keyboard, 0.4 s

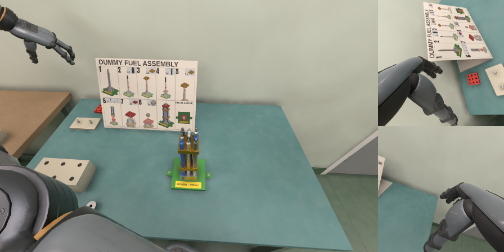R 409 132 242, -25 97 6, 22 0 98, 96, tips 17 -13 122, 29 106 123, 6 107 125, -18 107 121. L -505 275 588, -25 92 29, -93 -14 -35, 96, tips 16 10 123, 29 -103 124, 6 -103 124, -13 -40 67. Base. Head 22 47. Camera 563, 0 74 68, 100 0 0

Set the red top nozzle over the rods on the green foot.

L> a10 f44 w13 k3 q22 l6
